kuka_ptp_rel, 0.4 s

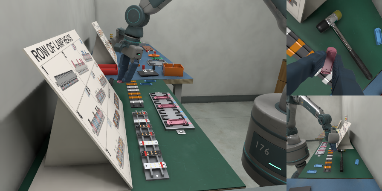R joints 43 36 91 3 39 119, 519 -444 68, 20 -14 -97, 24 -95 19, 19. Torso joints 76. Base. Camera 783 357 310, -39 -85 -35, -91 40 2

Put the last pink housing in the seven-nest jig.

PTP_REL {A1 1.00, A2 -11.73, A3 20.89, A4 -5.71, A5 -8.34, A6 26.52}
GRIP(17.2)
